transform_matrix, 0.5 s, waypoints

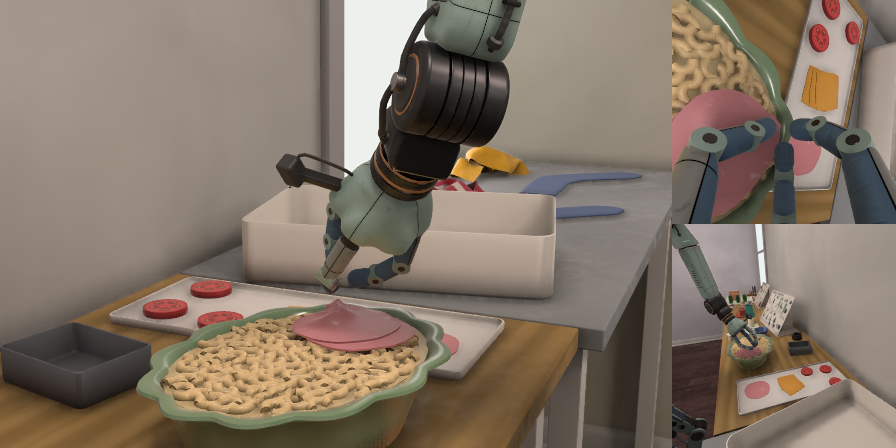R 447 23 131, 55 -38 -74, -18 -92 34, 14, tips 0 -16 147, 12 7 146, -13 8 146. Base. Camera 67 826 385, 42 -88 -23, -90 -43 0
matrix: 0.815 -0.179 0.551 0.447 0.055 -0.923 -0.381 0.023 0.577 0.341 -0.743 0.131; gripper: 0.014; thumb: 0.000 -0.016 0.147; index: 0.012 0.007 0.146; middle: -0.013 0.008 0.146
base: 0.000 0.000 0.000

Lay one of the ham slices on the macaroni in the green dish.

matrix: 0.815 -0.179 0.551 0.448 0.055 -0.923 -0.381 0.021 0.577 0.341 -0.742 0.139; gripper: 0.039; thumb: 0.000 -0.027 0.147; index: 0.023 0.014 0.147; middle: -0.023 0.014 0.147
